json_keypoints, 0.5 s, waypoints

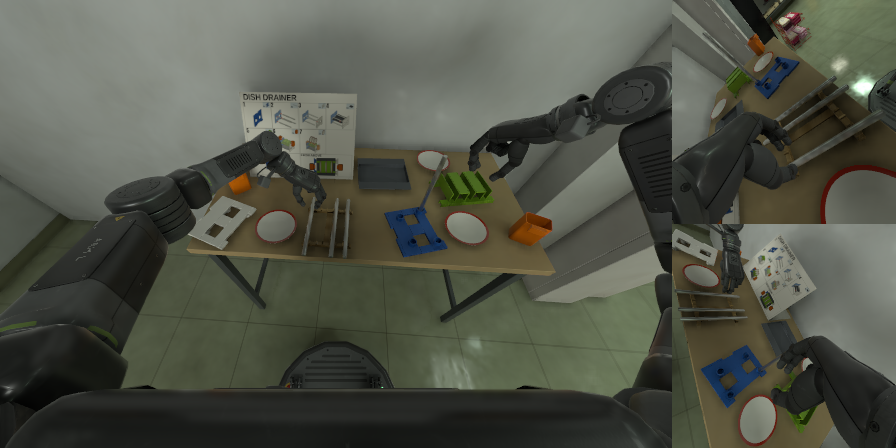R 480 -338 293, -1 0 -100, 82 58 0, 30, tips 15 25 124, 24 69 125, 7 70 125, -10 40 66, -21 39 60. L 573 85 75, 0 0 -100, 8 100 0, 28, tips 15 -25 125, 24 -69 125, 6 -68 125, -10 -40 66, -21 -39 60. Base. Head 0 52. Camera 83 -2 629, 59 0 -81, 0 -100 0
{"right": {"points": [480.7, -338.4, 412.8, 459.7, -352.9, 292.9, 500.6, -324.0, 292.7], "thumb": [14.9, 24.5, 124.1], "index": [23.8, 69.4, 125.1], "middle": [6.5, 69.8, 125.0], "ring": [-9.6, 40.4, 65.7], "little": [-21.1, 38.8, 59.7]}, "left": {"points": [573.1, 85.4, 194.7, 574.9, 109.3, 74.7, 571.2, 61.1, 74.8], "thumb": [15.2, -24.8, 124.6], "index": [23.8, -68.6, 125.4], "middle": [6.0, -67.8, 125.3], "ring": [-9.6, -40.0, 66.4], "little": [-20.9, -39.4, 59.8]}, "base": [0.0, 0.0, 0.000], "head": [0.001, 0.906]}

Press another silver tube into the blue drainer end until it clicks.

{"right": {"points": [480.8, -338.3, 412.9, 459.7, -352.8, 293.0, 500.8, -323.8, 292.8], "thumb": [14.9, 24.9, 124.1], "index": [23.6, 69.8, 125.7], "middle": [6.5, 69.9, 124.9], "ring": [-9.7, 40.5, 65.3], "little": [-21.3, 39.2, 59.5]}, "left": {"points": [570.3, 86.3, 168.8, 572.1, 109.9, 48.7, 568.3, 62.3, 48.8], "thumb": [15.2, -24.9, 124.6], "index": [23.8, -68.3, 125.0], "middle": [6.0, -67.9, 125.4], "ring": [-9.7, -40.8, 66.0], "little": [-21.6, -39.4, 59.7]}, "head": [-0.001, 0.904]}
